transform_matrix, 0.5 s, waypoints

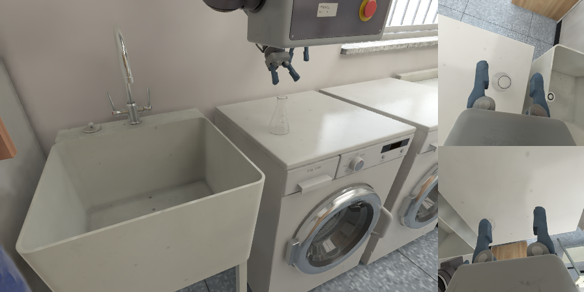R 310 -216 1069, 0 0 -100, 0 -100 0, 72. L 143 -41 1045, -71 -5 -71, -7 100 0, 72. Camera -519 464 1244, 81 -32 -49, -38 -93 -2
right matrix: 1.000 0.000 0.000 0.310 0.000 -1.000 0.000 -0.216 0.000 0.000 -1.000 1.069; gripper: 0.072
left matrix: -0.704 -0.069 -0.707 0.143 -0.051 0.998 -0.047 -0.041 0.708 0.003 -0.706 1.045; gripper: 0.072

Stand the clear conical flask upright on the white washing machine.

done
